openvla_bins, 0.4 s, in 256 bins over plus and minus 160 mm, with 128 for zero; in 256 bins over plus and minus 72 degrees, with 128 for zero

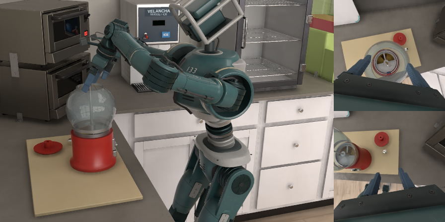R -272 -149 1803, -38 92 8, -54 -29 79, 50. L -271 -95 1540, -48 81 35, 12 -34 93, 98. Base. Camera 1672, 2 -94 -34

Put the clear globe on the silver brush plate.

128 128 128 128 128 128 116 128 136 130 128 128 128 205 128 128 128
